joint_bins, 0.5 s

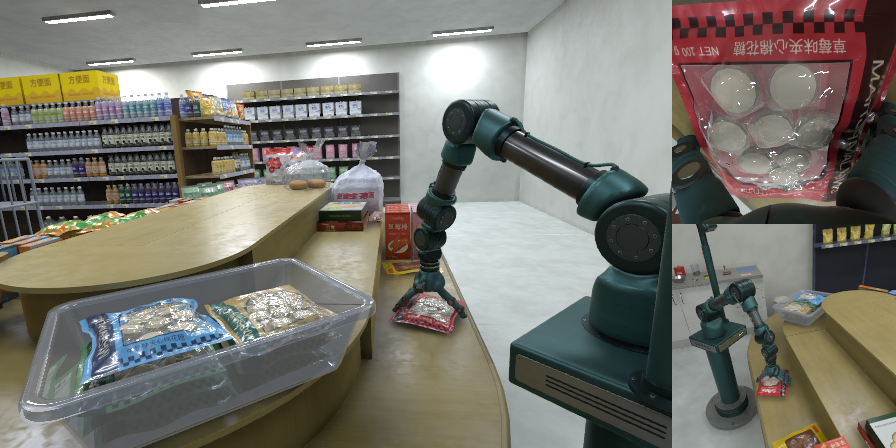R joints 9 57 105 0 18 -34, 567 -87 3, 0 0 -100, 91 42 0, 126, tips 0 -102 125, 35 101 130, 12 101 129, -12 103 129, -35 101 130. Camera -166 800 534, 79 -58 -20, -60 -80 -4

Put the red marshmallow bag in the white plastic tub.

128 129 127 128 127 128 255 128 128 128 128 128 128 128 128 128 128 128 128 128 129 128
